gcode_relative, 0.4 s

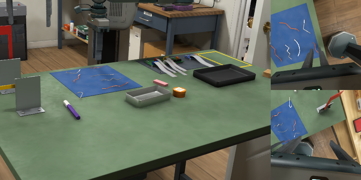R 672 -254 207, 0 0 -100, 0 -100 0, 128. L 551 -10 53, 0 0 -100, -89 -45 0, 22. Camera 2154 135 553, -93 2 -37, -1 100 7

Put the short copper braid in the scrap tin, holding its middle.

T2 G91 G1 X-0.2 Y4.0 Z-31.0 A0.0 B0.1 C1.3 S22.3
